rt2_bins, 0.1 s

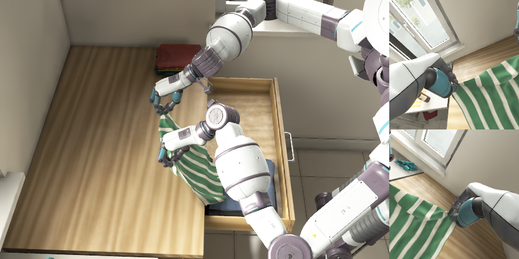R 775 -160 389, 20 0 -98, 98 9 20, 0, tips 24 52 151, 32 70 155, 6 65 152. L 740 71 386, 19 0 -98, -96 -21 -19, 0, tips 22 -53 151, 28 -71 154, 6 -65 152. Base. Camera 682 1061 1618, -1 -67 -74, -100 1 1

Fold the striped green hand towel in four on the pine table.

0 130 127 142 128 126 127 255 128 128 128 128 128 128 128 128 128 132 127 142 129 125 125 255 128 128 128 128 128 128 128 128 128 128 128 128
